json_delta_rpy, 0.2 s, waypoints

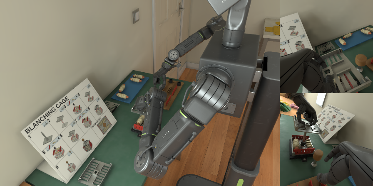R 400 -201 132, -15 33 -93, 69 71 14, 20, tips 12 17 104, 13 62 106, 5 36 62, -8 34 56, -18 33 50. L 398 1 141, 1 -42 -91, -100 -3 0, 9, tips 15 -23 91, 15 -53 92, 5 -37 53, -8 -36 47, -18 -35 43. Base. Camera 15 759 855, 38 -71 -59, -90 -44 -5

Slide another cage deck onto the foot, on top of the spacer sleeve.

{"right": {"position": {"x": 0.1, "y": -0.2, "z": -0.1}, "thumb": {"thumb_x": 0.1, "thumb_y": -0.5, "thumb_z": 0.0}, "index": {"index_x": -0.1, "index_y": 0.3, "index_z": -0.2}, "middle": {"middle_x": -0.3, "middle_y": 0.2, "middle_z": -0.2}, "little": {"little_x": 0.2, "little_y": 0.0, "little_z": 0.0}}, "left": {"position": {"x": -0.4, "y": -0.9, "z": -31.5}, "grip": 0.00, "thumb": {"thumb_x": 2.0, "thumb_y": -8.0, "thumb_z": -3.0}, "index": {"index_x": 1.2, "index_y": 8.3, "index_z": -4.1}, "middle": {"middle_x": 0.0, "middle_y": -0.2, "middle_z": 0.6}, "ring": {"ring_x": -0.1, "ring_y": -0.2, "ring_z": -0.2}, "little": {"little_x": 0.5, "little_y": 0.8, "little_z": 0.6}}, "base": {"forward": -0.1, "left": 0.1, "turn_left": 0.0}}
